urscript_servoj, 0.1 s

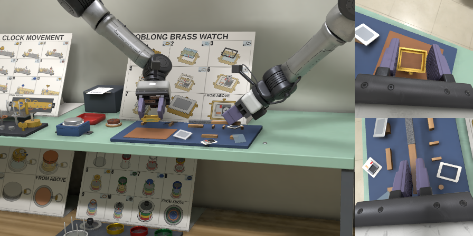R joints 32 50 -96 94 138 -17 66, 278 -156 907, 1 81 -59, 100 -1 0, 11. L joints 56 18 -122 81 121 -62 57, 234 66 923, -80 -15 -58, -19 98 0, 45. Torso joints 612. Base. Camera -1285 -562 1331, 91 33 -25, 33 -94 -5
servoj([0.5535, 0.8719, -1.6841, 1.6491, 2.4076, -0.3027, 1.1435]) # right
rq_move(226) # right
servoj([0.9796, 0.3062, -2.1345, 1.4079, 2.1097, -1.0865, 0.9979]) # left
rq_move(133) # left
set_torso([0.612])
set_base([0.000, 0.000, 0.0000])

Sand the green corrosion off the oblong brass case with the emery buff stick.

servoj([0.6118, 0.8807, -1.7481, 1.7146, 2.3855, -0.2109, 1.2252]) # right
rq_move(255) # right
servoj([0.9516, 0.3700, -2.0876, 1.4341, 2.1456, -1.0041, 1.0532]) # left
rq_move(160) # left
set_base([0.000, 0.000, 0.0003])
